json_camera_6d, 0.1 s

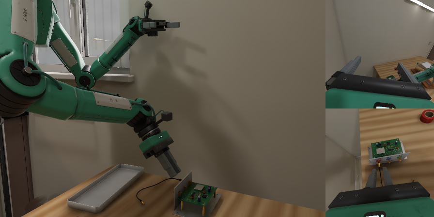R 34 186 788, 54 83 -14, -45 14 -88, 20. L 12 -336 1069, 60 21 -77, -80 18 -57, 110. Camera 1205, 0 -98 -18
{"right": {"position": [0.034, 0.186, 0.788], "rotation": [0.708, -0.541, -0.453, -0.454, 0.143, -0.880], "gripper": 0.020}, "left": {"position": [0.012, -0.336, 1.069], "rotation": [-0.020, -0.960, -0.280, -0.798, 0.184, -0.574], "gripper": 0.110}}

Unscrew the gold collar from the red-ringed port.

{"right": {"position": [0.047, 0.197, 0.784], "rotation": [0.707, -0.542, -0.453, -0.453, 0.145, -0.880], "gripper": 0.020}, "left": {"position": [0.012, -0.336, 1.069], "rotation": [-0.022, -0.960, -0.279, -0.798, 0.185, -0.574], "gripper": 0.110}}
